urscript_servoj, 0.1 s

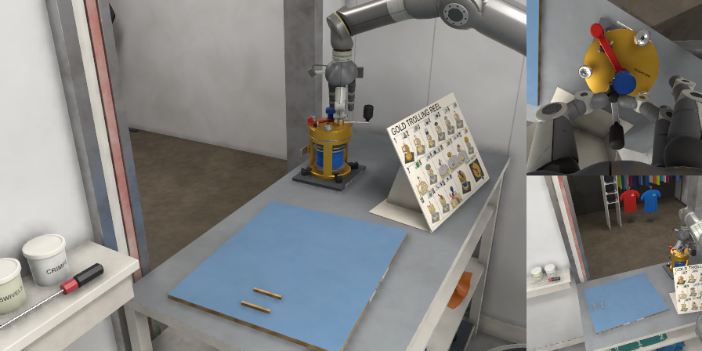R joints -8 59 -34 56 5 86 21, 775 -93 1016, 1 0 -100, 40 -92 0, 14, tips 0 -21 158, 30 99 174, 0 16 159, -30 99 174. Torso joints 819. Base. Camera 98 1320 1522, 52 -75 -41, -83 -56 -4
servoj([-0.1395, 1.0271, -0.5904, 0.9776, 0.0905, 1.4955, 0.3630])
rq_move(232)
set_thumb([0.000, -0.021, 0.158])
set_index([0.030, 0.099, 0.174])
set_middle([0.000, 0.016, 0.159])
set_ring([-0.030, 0.099, 0.174])
set_torso([0.819])
set_base([0.000, 0.000, 0.0000])

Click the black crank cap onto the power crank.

servoj([-0.1332, 1.0614, -0.5845, 0.9698, 0.1068, 1.4728, 0.3707])
rq_move(255)
set_thumb([0.000, -0.002, 0.147])
set_index([0.030, 0.095, 0.176])
set_middle([0.000, -0.012, 0.140])
set_ring([-0.030, 0.096, 0.175])
